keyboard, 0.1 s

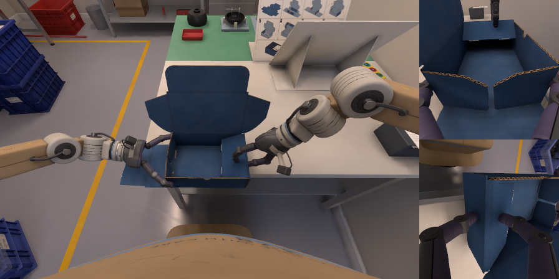R 99 470 235, -53 85 -1, -85 -53 1, 29, tips 0 -25 144, 0 21 143. L -109 492 259, 97 25 -1, -1 0 -100, 126, tips 0 86 138, 0 -80 141. Base. Head 0 56. Camera 1338, 0 83 56, 100 0 0

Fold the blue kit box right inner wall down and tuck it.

R> f4 l4 x14 thumb 0 -4 2 index 0 7 2
